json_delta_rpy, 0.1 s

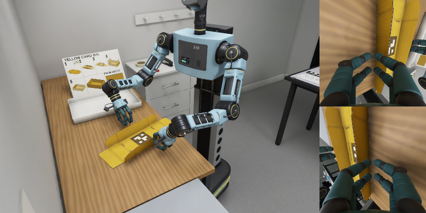R 501 -141 55, 3 63 -77, -4 -77 -63, 4, tips 19 -10 131, 19 10 131, -19 10 131, -19 -10 131. L 512 121 55, -3 -63 -78, -4 -77 63, 4, tips 19 10 131, 19 -11 131, -19 -10 131, -19 10 131. Base. Camera 1099 745 753, -60 -62 -50, -70 71 -4

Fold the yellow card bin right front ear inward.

{"right": {"position": {"x": 1.6, "y": 2.1, "z": 5.8}, "rotation": {"roll": -0.5, "pitch": -0.6, "yaw": 1.2}, "grip": 0.05, "thumb": {"thumb_x": 0.0, "thumb_y": -2.3, "thumb_z": 0.6}, "index": {"index_x": 0.0, "index_y": 3.2, "index_z": 0.0}, "middle": {"middle_x": 0.0, "middle_y": 2.6, "middle_z": 0.1}, "ring": {"ring_x": 0.0, "ring_y": -2.8, "ring_z": 0.4}}, "left": {"position": {"x": 0.1, "y": 1.4, "z": 1.9}, "grip": 0.06, "thumb": {"thumb_x": 0.0, "thumb_y": 3.0, "thumb_z": 0.0}, "index": {"index_x": 0.0, "index_y": -2.5, "index_z": 0.1}, "middle": {"middle_x": 0.0, "middle_y": -2.9, "middle_z": 0.0}, "ring": {"ring_x": 0.0, "ring_y": 3.8, "ring_z": -0.2}}}
